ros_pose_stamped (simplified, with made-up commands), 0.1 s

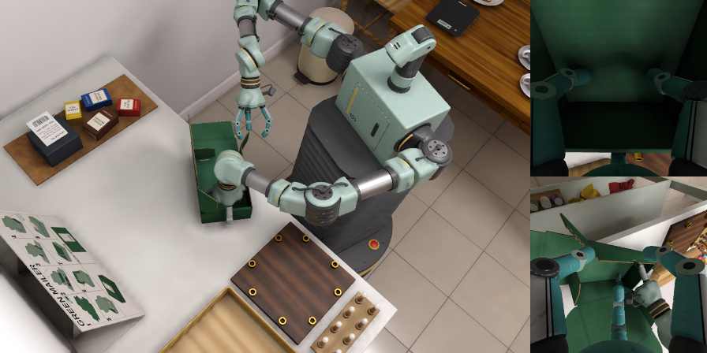R 381 -187 127, 20 54 -82, 29 77 57, 69, tips 0 -43 147, 37 21 147, -37 21 147. L 553 -28 18, 2 5 -100, -98 -18 -3, 77, tips 0 47 146, 40 -25 145, -39 -23 147. Base. Camera 953 569 1489, -33 -38 -86, -86 50 11
right_pose: {position: {x: 0.3807, y: -0.1869, z: 0.1267}, orientation: {x: 0.169, y: 0.939, z: 0.295, w: 0.052}}
right_gripper: {position: 0.0694}
right_thumb: {thumb_x: 0.0000, thumb_y: -0.0425, thumb_z: 0.1469}
right_index: {index_x: 0.0370, index_y: 0.0211, index_z: 0.1467}
right_middle: {middle_x: -0.0373, middle_y: 0.0213, middle_z: 0.1471}
left_pose: {position: {x: 0.5529, y: -0.0279, z: 0.0177}, orientation: {x: -0.768, y: 0.640, z: 0.009, w: 0.027}}
left_gripper: {position: 0.0769}
left_thumb: {thumb_x: 0.0000, thumb_y: 0.0474, thumb_z: 0.1458}
left_index: {index_x: 0.0402, index_y: -0.0245, index_z: 0.1452}
left_middle: {middle_x: -0.0386, middle_y: -0.0229, middle_z: 0.1467}
base: {forward: 0.0000, left: 0.0000, turn_left: 0.000}

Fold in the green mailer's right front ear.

right_pose: {position: {x: 0.3809, y: -0.1861, z: 0.1247}, orientation: {x: 0.168, y: 0.939, z: 0.295, w: 0.051}}
right_gripper: {position: 0.0697}
right_thumb: {thumb_x: 0.0000, thumb_y: -0.0426, thumb_z: 0.1469}
right_index: {index_x: 0.0377, index_y: 0.0211, index_z: 0.1466}
right_middle: {middle_x: -0.0370, middle_y: 0.0213, middle_z: 0.1472}
left_pose: {position: {x: 0.5530, y: -0.0251, z: 0.0043}, orientation: {x: -0.767, y: 0.641, z: 0.014, w: 0.038}}
left_gripper: {position: 0.0756}
left_thumb: {thumb_x: 0.0000, thumb_y: 0.0439, thumb_z: 0.1468}
left_index: {index_x: 0.0421, index_y: -0.0244, index_z: 0.1463}
left_middle: {middle_x: -0.0381, middle_y: -0.0217, middle_z: 0.1467}
base: {forward: 0.0000, left: 0.0001, turn_left: 0.000}
